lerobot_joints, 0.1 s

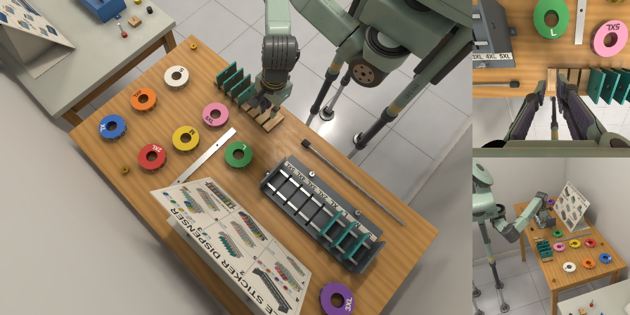R joints 89 107 -62 123 -60 102 43, 543 -130 149, 1 0 -100, -3 -100 0, 20. Torso joints 582. Base. Camera 896 109 904, -22 -26 -94, -70 72 -3
{"j1.pos": 89.2, "j2.pos": 106.6, "j3.pos": -61.9, "j4.pos": 123.4, "j5.pos": -60.2, "j6.pos": 102.3, "j7.pos": 43.5, "grip.pos": 17, "t1.pos": 581.8, "forward.pos": 0.0, "left.pos": 0.0, "turn_left.pos": 0.0}

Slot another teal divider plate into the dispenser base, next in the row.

{"j1.pos": 97.0, "j2.pos": 106.5, "j3.pos": -62.6, "j4.pos": 122.0, "j5.pos": -60.9, "j6.pos": 102.6, "j7.pos": 34.7, "grip.pos": 17, "t1.pos": 581.5, "forward.pos": 0.0, "left.pos": 0.0, "turn_left.pos": 0.0}
